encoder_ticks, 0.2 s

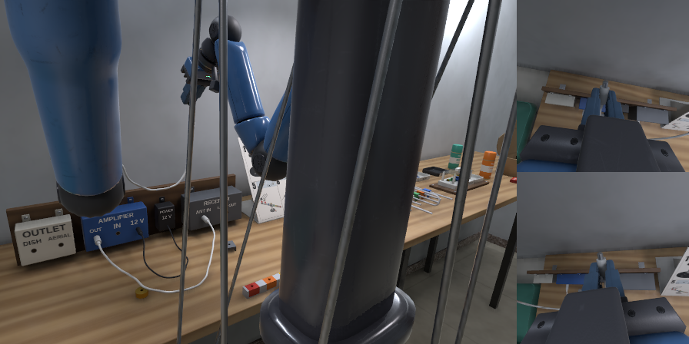R joints -12 21 135 0 -113 7, 551 -119 1257, 67 14 -73, 11 -99 -9, 13. L joints -9 21 135 0 -113 8, 551 138 1258, 67 -11 -73, -6 -99 9, 13. Torso joints 807. Base. Camera -312 261 1333, 77 -56 -30, -58 -81 4
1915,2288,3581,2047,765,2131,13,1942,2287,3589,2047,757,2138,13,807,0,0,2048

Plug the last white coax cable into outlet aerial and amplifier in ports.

1883,2272,3585,2022,769,2147,1,1956,2260,3603,2057,766,2131,0,807,0,0,2048
